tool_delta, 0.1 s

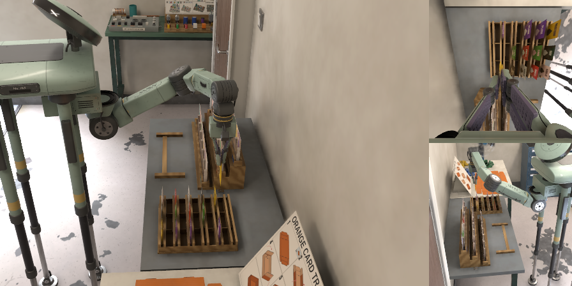R 58 847 1228, 1 100 -4, -100 1 -9, 4. Base. Camera 1108, 2 54 84, 100 -4 0

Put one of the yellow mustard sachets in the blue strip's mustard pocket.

R443474485500501500496 B500500500
